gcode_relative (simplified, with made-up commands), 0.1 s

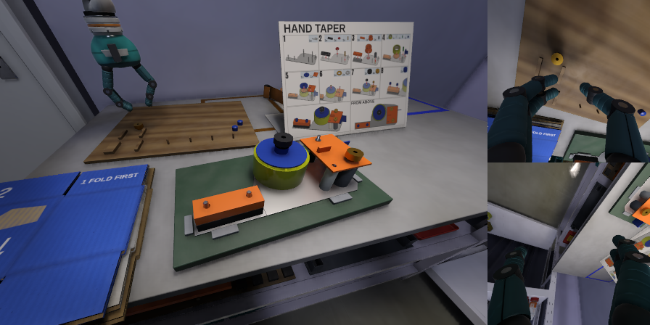R 344 -250 275, 32 -12 -94, 35 94 0, 126, tips 0 -75 146, 12 74 147, -12 74 147. L 442 505 96, 1 -1 -100, 83 -55 1, 32, tips 0 25 145, 12 -24 146, -12 -24 146. Base. Head 28 40. Camera 183 40 256, 68 36 -64, 47 -88 0

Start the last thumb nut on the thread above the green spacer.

T2 G91 G1 X-0.3 Y10.7 Z-9.9 A-0.1 B0.0 C1.5 S32.4
